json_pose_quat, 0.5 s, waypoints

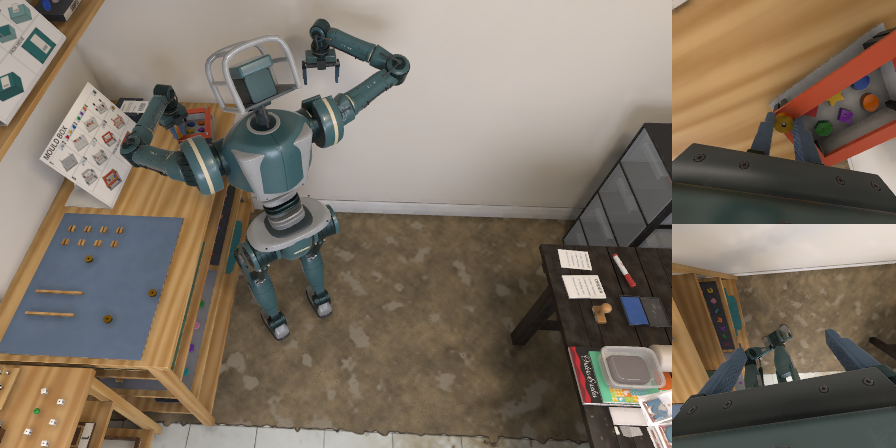R 331 -357 287, 1 1 -100, -39 -92 -1, 110. L 556 197 79, 0 0 -100, 36 -93 0, 26. Base. Camera -1000 332 1402, 51 -29 -81, -49 -87 0
{"right": {"position": [0.331, -0.357, 0.287], "rotation": [0.004, -0.980, 0.199, -0.004], "gripper": 0.110}, "left": {"position": [0.556, 0.197, 0.079], "rotation": [0.001, -0.983, -0.182, 0.000], "gripper": 0.026}, "base": [0.000, 0.000, 0.000]}

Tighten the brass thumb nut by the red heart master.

{"left": {"position": [0.556, 0.197, 0.080], "rotation": [0.001, -0.995, 0.100, 0.000], "gripper": 0.021}}
